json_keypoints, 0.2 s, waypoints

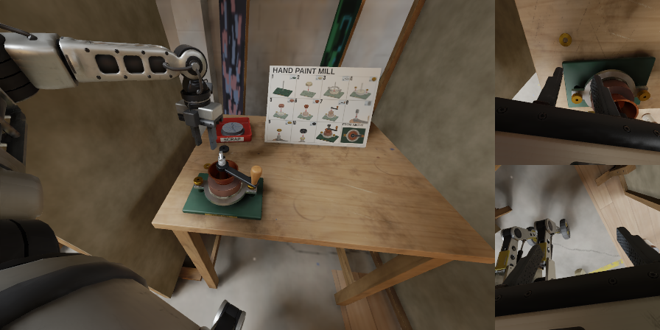R 269 -380 155, 0 0 -100, 0 -100 0, 110. L 437 323 128, -1 0 -100, 4 -100 0, 42. Base. Head 25 42. Camera 116 35 413, 67 31 -67, 42 -91 0
{"right": {"points": [269.1, -379.7, 275.2, 269.1, -314.7, 155.2, 269.2, -444.7, 155.1]}, "left": {"points": [438.0, 322.7, 248.3, 438.4, 291.6, 128.3, 435.9, 353.7, 128.3]}, "base": [0.0, 0.0, 0.000], "head": [0.435, 0.736]}

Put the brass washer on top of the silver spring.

{"right": {"points": [269.3, -379.7, 275.2, 269.3, -314.7, 155.2, 269.3, -444.7, 155.2]}, "left": {"points": [451.9, 346.3, 206.2, 456.3, 315.7, 86.2, 447.7, 377.3, 86.3]}, "head": [0.434, 0.736]}
